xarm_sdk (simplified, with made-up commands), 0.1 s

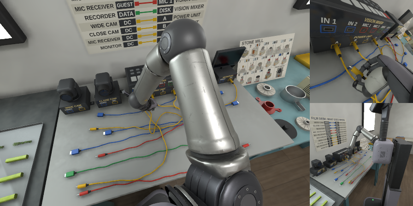R 478 -248 42, 20 17 -97, 9 -98 -15, 1, tips 15 29 90, 16 47 92, 6 38 52, -8 36 47. Base. Head -35 52. Camera 113 -45 631, 50 -35 -79, -57 -82 0
arm.set_servo_cartesian([477.7, -248.0, 42.1, -171.1, -12.1, 3.1])
arm.set_gripper_position(12)
arm.move_thumb(15.1, 28.9, 89.8)
arm.move_index(15.7, 47.2, 91.8)
arm.move_middle(5.5, 38.0, 52.2)
arm.move_ring(-8.2, 35.9, 46.9)
base.move(0.0, 0.0, 0.0)
head.move(-35.0, 52.0)

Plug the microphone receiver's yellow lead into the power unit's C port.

arm.set_servo_cartesian([449.9, -314.5, 40.7, -169.1, -11.7, -12.4])
arm.set_gripper_position(0)
arm.move_thumb(17.8, 50.8, 75.4)
arm.move_index(20.5, 25.7, 73.9)
arm.move_middle(5.5, 37.5, 52.9)
arm.move_ring(-8.2, 35.9, 46.8)
head.move(-34.8, 52.0)
